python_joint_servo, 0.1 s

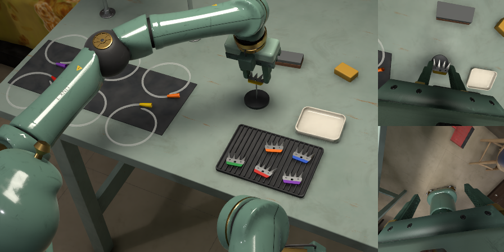R joints 141 28 -93 99 -104 118 -147, 535 -97 171, 0 0 -100, 0 -100 0, 110. L joints 131 43 -110 51 127 -102 88, 720 468 78, 13 15 -98, 77 -64 1, 39. Torso joints 85. Camera 418 -507 1062, 9 66 -74, 97 -24 -10
right.servo_j([2.463, 0.484, -1.623, 1.735, -1.819, 2.054, -2.571])
right.gripper.move(0.110)
left.servo_j([2.282, 0.756, -1.925, 0.883, 2.217, -1.772, 1.531])
left.gripper.move(0.039)
torso.move(0.085)

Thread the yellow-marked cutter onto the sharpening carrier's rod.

left.servo_j([2.271, 0.762, -1.925, 0.894, 2.207, -1.756, 1.531])
left.gripper.move(0.033)
